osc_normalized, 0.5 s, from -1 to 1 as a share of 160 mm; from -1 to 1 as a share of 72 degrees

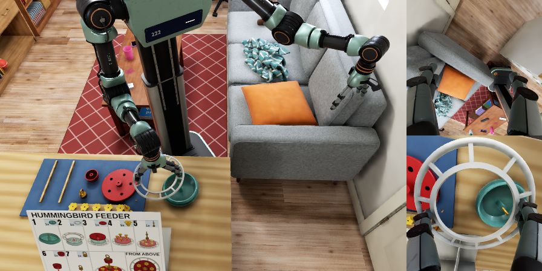R 428 -278 105, 0 0 -100, 35 94 0, 126, tips 0 -82 141, 12 82 142, -12 82 142. L 600 491 270, 0 0 -100, 0 -100 0, 126, tips 0 75 145, 12 -74 147, -12 -74 147. Base. Camera 1007 -379 1111, -52 28 -80, 50 86 -3

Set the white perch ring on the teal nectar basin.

[-0.003, -0.005, 0.007, 0.000, 0.000, 0.000, -1.00, 0.000, 0.000, 0.000, 0.000, 0.000, 0.000, 0.000, 0.000, 0.000, -0.002, -0.004, 0.004, 0.000, 0.000, 0.000, -1.00, 0.000, 0.000, 0.000, 0.000, 0.000, 0.000, 0.000, 0.000, 0.000, 0.000, 0.000, 0.000]
